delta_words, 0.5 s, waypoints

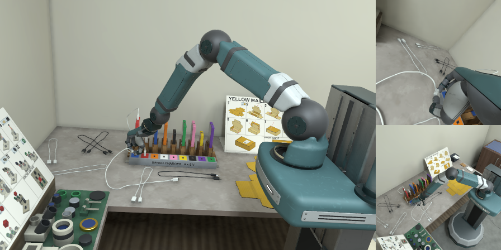R -167 607 1171, -5 100 -2, -71 -2 70, 4, tips 18 33 107, 18 59 109, 6 45 63. Base. Camera 707, 4 37 93, 100 -10 0

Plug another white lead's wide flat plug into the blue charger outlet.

R left 24 down 38 away 40 tipnear 5 cw 15 tipleft 11 close 4t503527481i506475479m500500500 B500500500
